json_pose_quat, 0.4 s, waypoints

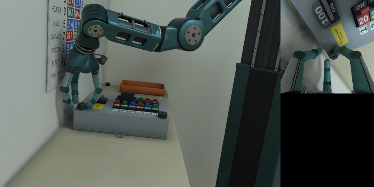R 558 -198 78, 4 -5 -100, 17 98 -4, 36, tips 0 -25 152, 26 15 153, -21 12 152. Base. Camera 900 514 300, -61 -76 -23, -79 60 10
{"arm": {"position": [0.558, -0.198, 0.078], "rotation": [0.022, 0.084, 0.996, -0.021], "gripper": 0.036, "thumb": [0.000, -0.025, 0.152], "index": [0.026, 0.015, 0.153], "middle": [-0.021, 0.012, 0.152]}, "base": [0.000, 0.000, 0.000]}

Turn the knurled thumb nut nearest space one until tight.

{"arm": {"position": [0.551, -0.165, 0.078], "rotation": [0.029, 0.085, 0.996, -0.022], "gripper": 0.032, "index": [0.021, 0.012, 0.152]}, "base": [0.000, 0.000, 0.002]}
